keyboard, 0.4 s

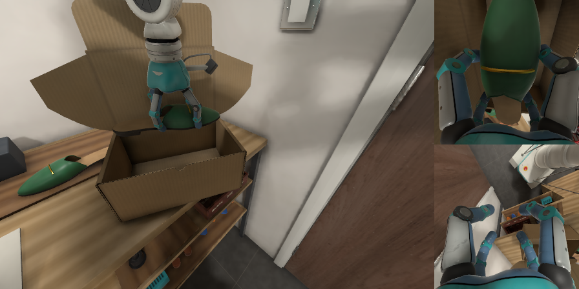R 253 29 98, 0 100 0, -91 0 41, 52, tips 0 -33 123, 33 0 123, 0 33 123, -33 0 123. L -99 169 346, -4 99 13, 90 9 -43, 96, tips 0 62 123, 52 0 123, 0 -48 123, -46 0 123. Base. Head 24 36. Camera 1153, 0 59 81, 100 0 0

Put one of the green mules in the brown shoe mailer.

L> d1 f6 w1 x14
